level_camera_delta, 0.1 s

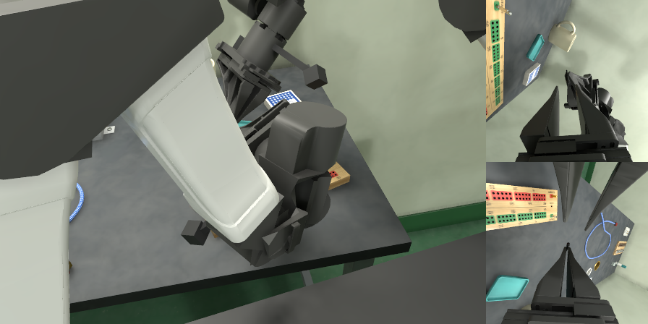R -46 365 499, -61 72 -33, -67 -69 -27, 3. L -37 362 447, -19 16 97, -56 -83 2, 26. Camera 502, -5 67 74, 100 8 0

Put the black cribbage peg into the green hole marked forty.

R500500500500500500497 L499499510500500500500
